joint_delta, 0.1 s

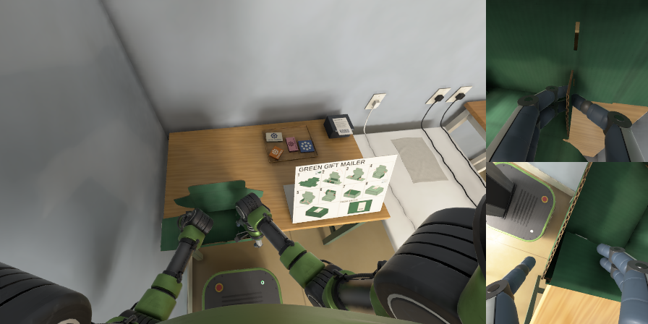R joints -31 -6 83 4 -107 -2, 319 -51 53, 10 17 -98, 84 51 18, 96, tips 0 -57 146, 12 53 147, -12 58 146. L joints -22 -13 86 -39 -73 -50, 401 162 45, 33 -13 -93, 4 99 -12, 0, tips 0 12 140, 12 -2 144, -12 0 143. Torso joints 833. Base. Camera 97 -7 1023, 51 -5 -86, -10 -99 0

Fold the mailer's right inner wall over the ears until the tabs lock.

R504497502435513380491t500504500i500495500m500494501 L501504481501508503500t500483493i500517491m500515492 T499 B500500500
